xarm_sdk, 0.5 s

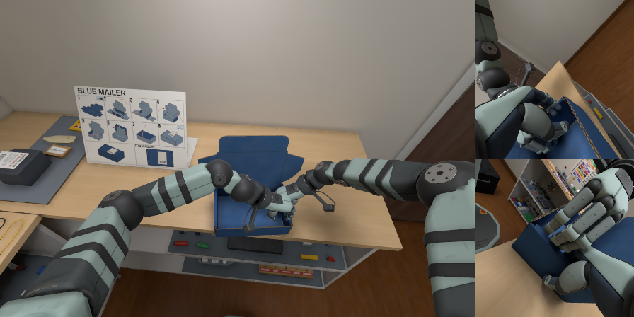R 509 -105 844, -1 3 -100, -15 99 3, 6, tips 13 30 104, 18 48 104, 3 49 103, -10 49 102. L 448 -90 894, 3 -14 -99, -20 97 -14, 21, tips 13 -22 104, 18 -56 105, 3 -55 105, -11 -57 102. Base. Head 6 49. Camera 132 8 1512, 66 7 -75, 11 -99 0
right.set_servo_cartesian([509.5, -105.5, 844.1, 178.3, -0.3, -171.6])
right.set_gripper_position(62)
right.move_thumb(12.8, 29.9, 104.0)
right.move_index(17.9, 48.2, 104.4)
right.move_middle(2.9, 48.5, 103.3)
right.move_ring(-10.3, 49.1, 102.3)
left.set_servo_cartesian([448.3, -90.3, 894.3, -172.0, 0.0, -168.1])
left.set_gripper_position(222)
left.move_thumb(12.7, -21.9, 104.3)
left.move_index(17.6, -56.0, 105.3)
left.move_middle(3.3, -55.2, 104.6)
left.move_ring(-11.0, -56.8, 102.3)
base.move(0.0, 0.0, 0.0)
head.move(6.0, 48.5)

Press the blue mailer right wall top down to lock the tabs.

right.set_servo_cartesian([509.6, -105.2, 842.2, 178.3, -0.4, -171.6])
right.set_gripper_position(0)
right.move_thumb(12.6, 35.3, 102.3)
right.move_index(17.6, 46.9, 104.1)
right.move_middle(3.1, 46.5, 102.7)
right.move_ring(-10.8, 47.8, 101.4)
left.set_servo_cartesian([447.8, -93.2, 907.8, -172.5, -0.1, -168.2])
left.set_gripper_position(249)
left.move_thumb(12.9, -21.9, 104.3)
left.move_index(17.6, -58.0, 105.3)
left.move_middle(3.3, -58.2, 105.6)
left.move_ring(-11.0, -56.7, 102.3)
